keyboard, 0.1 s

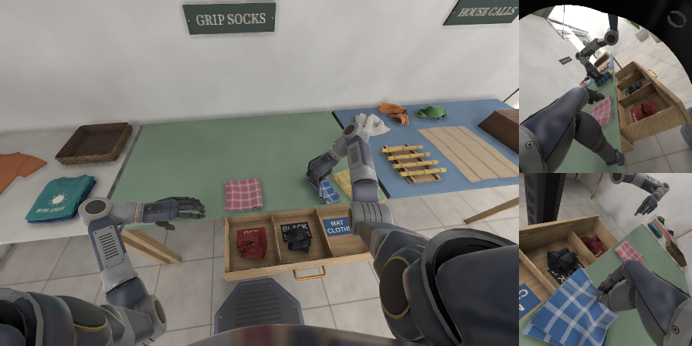R 243 608 424, 1 100 0, -92 1 -40, 0, tips 17 37 125, 23 51 126, 9 52 128, -13 47 122, -27 49 110. L -248 573 234, 41 91 11, -88 42 -22, 96, tips 15 18 120, 21 -108 123, 4 -112 122, -12 -113 118, -28 -110 98. Base. Camera 1491, 0 79 61, 100 0 0

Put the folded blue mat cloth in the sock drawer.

R> d1 r2
